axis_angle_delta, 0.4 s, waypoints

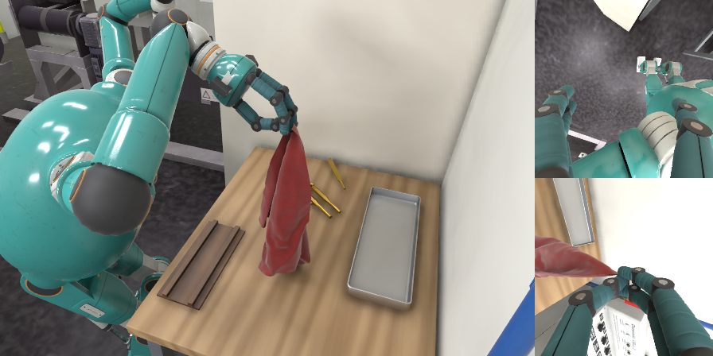R 456 -325 1261, 74 -43 -52, 45 -26 85, 0, tips 0 -2 144, 12 0 146, -12 -6 143. L 197 328 1099, -11 -1 -99, 0 -100 1, 126, tips 0 75 145, 12 -74 147, -12 -74 147. Base. Camera 340 -891 1583, 12 79 -60, 99 -14 1

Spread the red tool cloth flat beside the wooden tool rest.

right position: 0.1 0.0 -1.1; rotation: 0.57 0.82 0.00 1.1; thumb: 0.0 2.1 -1.4; index: 0.0 -1.8 -1.0; middle: 0.0 -1.0 -0.6
left position: 0.0 0.0 0.0
base: 0.0 0.0 0.0
